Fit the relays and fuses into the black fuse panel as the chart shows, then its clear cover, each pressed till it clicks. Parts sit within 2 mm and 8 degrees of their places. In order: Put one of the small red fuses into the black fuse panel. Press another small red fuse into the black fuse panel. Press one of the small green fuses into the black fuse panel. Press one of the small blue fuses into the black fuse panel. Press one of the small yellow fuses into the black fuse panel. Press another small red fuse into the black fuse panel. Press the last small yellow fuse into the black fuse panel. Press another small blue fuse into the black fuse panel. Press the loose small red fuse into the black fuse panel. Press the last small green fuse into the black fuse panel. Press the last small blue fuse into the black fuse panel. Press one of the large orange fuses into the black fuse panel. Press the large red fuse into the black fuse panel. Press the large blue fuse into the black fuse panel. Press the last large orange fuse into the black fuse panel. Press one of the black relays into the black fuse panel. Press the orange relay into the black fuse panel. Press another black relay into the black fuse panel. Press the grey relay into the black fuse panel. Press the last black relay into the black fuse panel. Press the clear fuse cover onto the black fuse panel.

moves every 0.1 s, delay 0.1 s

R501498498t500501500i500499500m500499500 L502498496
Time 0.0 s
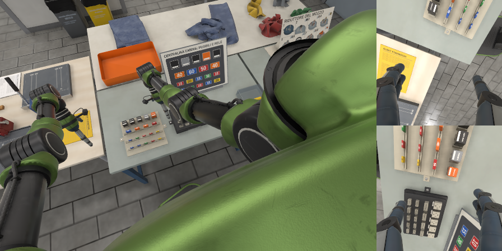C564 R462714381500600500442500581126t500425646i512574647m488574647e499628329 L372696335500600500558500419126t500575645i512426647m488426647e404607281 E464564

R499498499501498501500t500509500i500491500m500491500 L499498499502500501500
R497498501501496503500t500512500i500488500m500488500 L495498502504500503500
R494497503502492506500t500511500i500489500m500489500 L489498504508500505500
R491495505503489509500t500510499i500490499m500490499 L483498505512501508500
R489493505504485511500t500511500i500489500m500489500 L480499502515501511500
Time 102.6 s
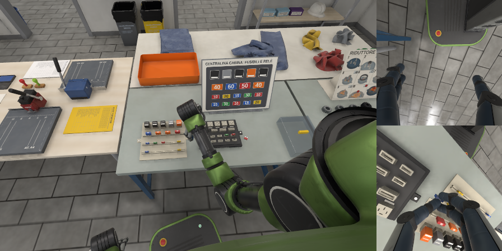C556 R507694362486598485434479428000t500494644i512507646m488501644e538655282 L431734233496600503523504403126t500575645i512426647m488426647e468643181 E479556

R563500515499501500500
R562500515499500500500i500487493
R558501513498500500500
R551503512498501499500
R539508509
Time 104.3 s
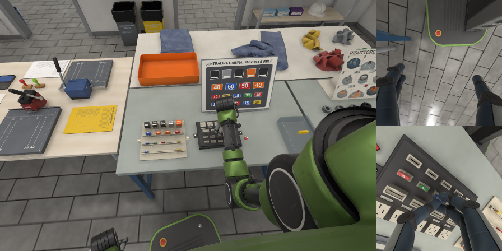C556 R543700371486597481433477430000t500495644i512507646m488500644e545655284 L431734233496600503523504403126t500575645i512426647m488426647e468643181 E479556

R499502499
R499503499
Ri500476487
R499502499
R499502500
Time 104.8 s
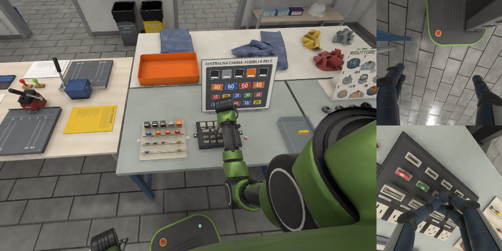C556 R543701371486597482433477429000t500496643i512507646m488499643e545655284 L431734233496600503523504403126t500575645i512426647m488426647e468643181 E479556

hold
R500501501
R501501500
hold
R501503499
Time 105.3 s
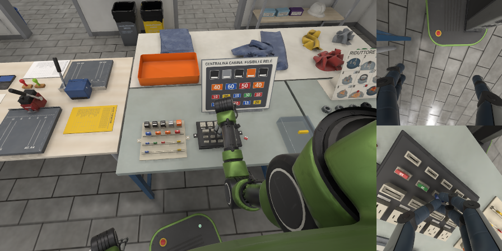C556 R542701371486597482433477429000t500496643i512507646m488499643e545655284 L431734233496600503523504403126t500575645i512426647m488426647e468643181 E479556

R500506499
R500509499
R500511499t500520489i500476486
hold
hold
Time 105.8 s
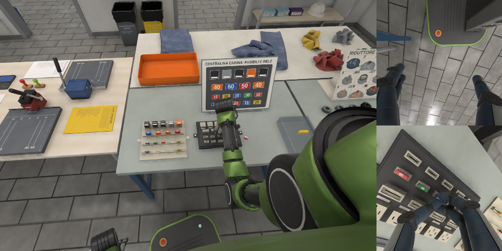C556 R543702372486597482433477429000t500496643i512507646m488499643e545655284 L431734234496600503523504403126t500575645i512426647m488426647e468643181 E479556

R500504499
R500501499t500521486i500478489
R500500499
hold
hold
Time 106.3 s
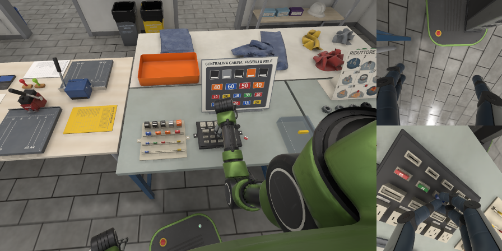C556 R543702371486597482433477429000t500497642i512508646m488499643e545655284 L431734233496600503523504403126t500575645i512426647m488426647e468643181 E479556

R500499499
hold
hold
hold
hold
R500500499t500512494i500487495m500492496
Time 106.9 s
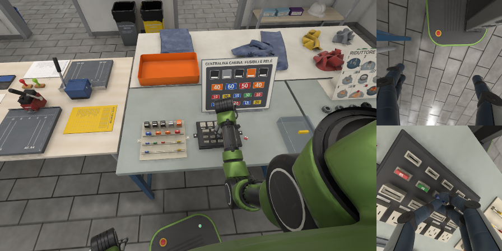C556 R543702371486597482433477429000t500497642i512508646m488499643e545655284 L431734233496600503523504403126t500575645i512426647m488426647e468643181 E479556

R500501499t500501500i500499500m500499500
Rt500498500i500501500m500502500
Rt500497500i500502500m500503500
Rt500496499i500503499m500504499
Rt500494500i500505500m500509501
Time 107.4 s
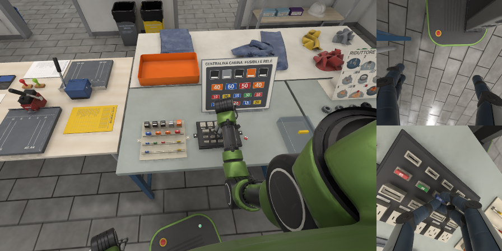C556 R543702371486597482433477429000t500494643i512510646m488502644e545655284 L431734233496600503523504403126t500575645i512426647m488426647e468643181 E479556

Rt500492502i500506500m500510502
Rt500492503m500509502
Ri500501501m500506502
Ri500499500
Rt500499501
R500498499i500499500
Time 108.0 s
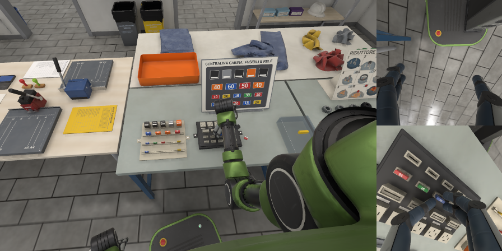C556 R543702371486597482433477429013t500485645i512515647m488514646e545655283 L431734233496600503523504403126t500575645i512426647m488426647e468643181 E479556

R500497499502499500500
R500495498507498500500
R499494498510497500500
R499492498
R499492499
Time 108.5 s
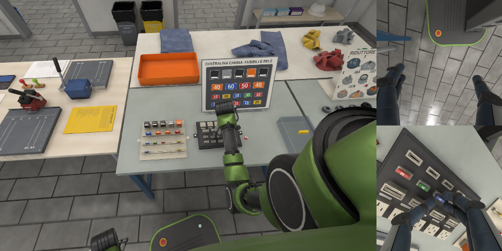C556 R542701371486598488435482426013t500484646i512515647m488514646e545656280 L431734233496600503523504403126t500575645i512426647m488426647e468643181 E479556

R499494500
hold
R500498500
hold
hold
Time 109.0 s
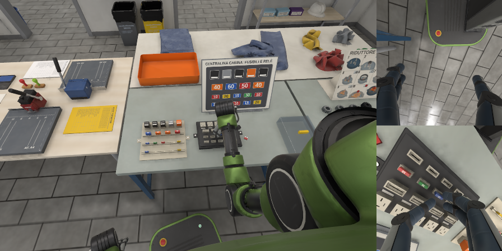C556 R542699371486599490435484426013t500484646i512515647m488514646e545656279 L431734233496600503523504403126t500575645i512426647m488426647e468643181 E479556

hold
Rt500504500i500496500m500497500
Rt500505500i500495500m500495500
Rt500505500i500495500
Rt500505500i500495500m500495500
Rt500505500i500495500m500495500
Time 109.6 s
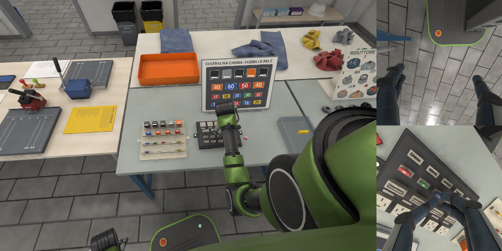C556 R542699371486599490435484426004t500489646i512510647m488510647e545656279 L431734233496600503523504403126t500575645i512426647m488426647e468643181 E479556

Rt500505500i500495500m500495500
Rt500504499i500497499m500497499
R500501499t500512494i500490496m500491496
R500503499t500521487i500483491m500484491
R500505499t500524484i500480489m500480489
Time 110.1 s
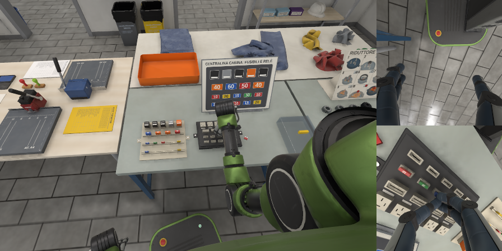C556 R542699371486599490435484426000t500496644i512504646m488504646e545656279 L431734233496600503523504403126t500575645i512426647m488426647e468643181 E479556

R500507498i500480489
R500509498t500523485i500479488
R499510498t500523485i500478488
R499511498i500477488m500483491
R499511498
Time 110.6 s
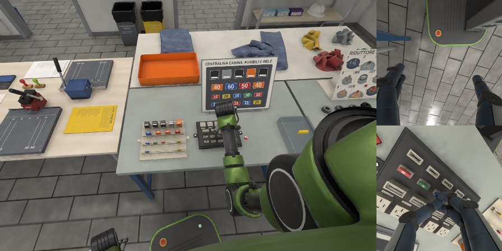C556 R542700372487599491435484426000t500498643i512506646m488501644e545656279 L431734234496600503523504403126t500575645i512426647m488426647e468643181 E479556

R499509498500500500500
hold
hold
hold
R499505498t500521487i500479489m500486492
R499502498t500509494i500490494m500496496
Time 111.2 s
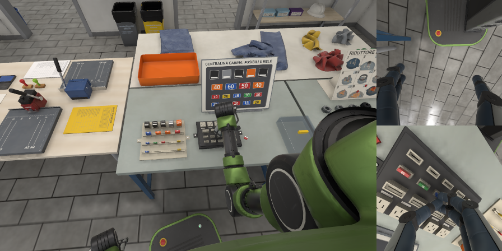C556 R542701372487599491435485425000t500498643i512506646m488500644e545656279 L431734234496600503523504403126t500575645i512426647m488426647e468643182 E479556

R499500498t500493501i500503499m500509501
R499498498t500487502i500509500m500513502
R500493499t500486503i500510501
R500488499t500491503i500509502
R498484499t500497501i500503501
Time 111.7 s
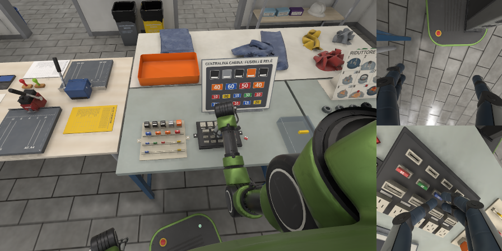C556 R542700371487599490435484425010t500486645i512513646m488512646e545656278 L431734233496600503523504403126t500575645i512426647m488426647e468643181 E479556

R493482498
R482485497
R469489496
R455494494
R445497493
